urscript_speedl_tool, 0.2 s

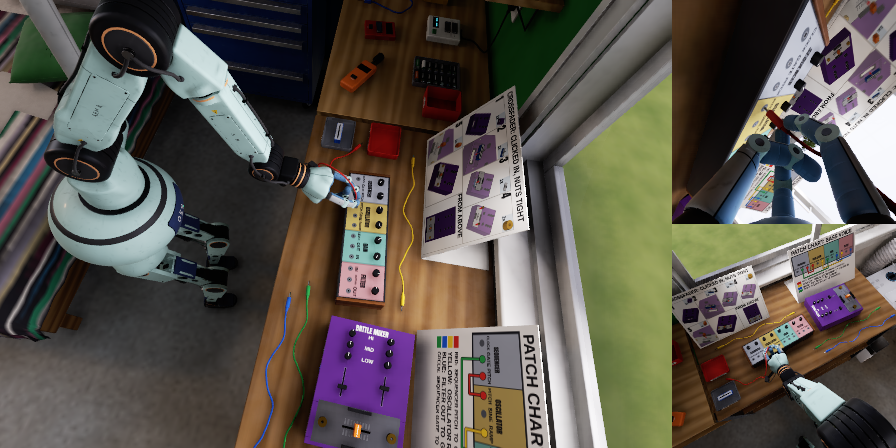R 98 780 440, 87 48 -10, 48 -88 -5, 15, tips 0 28 101, 9 3 147, -8 3 147. Base. Camera 1759, 6 90 42, 100 -6 0

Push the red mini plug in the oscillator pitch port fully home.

speedl(in_tool([0.000, -0.010, 0.007, 0.00, 0.00, 0.00]), a=5)
rq_move(220)
set_thumb([0.000, 0.000, 0.000])
set_index([0.000, 0.000, 0.000])
set_middle([0.000, 0.000, 0.000])
set_base([0.000, 0.000, 0.00])
